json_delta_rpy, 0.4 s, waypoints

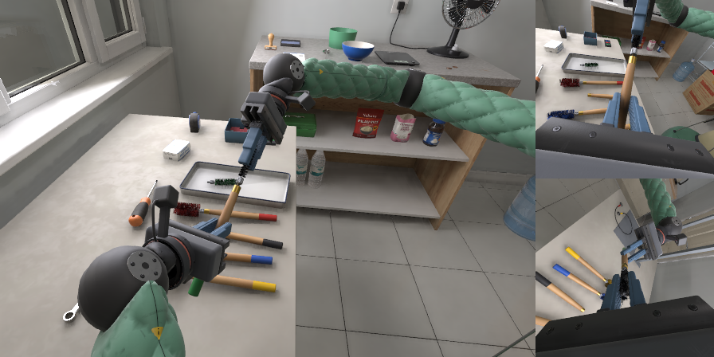R 799 -150 269, 16 82 -55, 29 50 82, 14. L 821 -34 201, -17 -90 -41, -98 19 0, 17. Camera 680 308 577, 14 -79 -59, -98 -20 4

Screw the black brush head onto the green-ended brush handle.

{"right": {"position": {"x": 0.4, "y": -0.5, "z": 0.3}, "rotation": {"roll": -4.7, "pitch": 44.3, "yaw": -33.6}, "grip": 0.08}, "left": {"position": {"x": 0.1, "y": -0.6, "z": 0.1}, "rotation": {"roll": -0.1, "pitch": 0.1, "yaw": 0.1}, "grip": 0.00}}
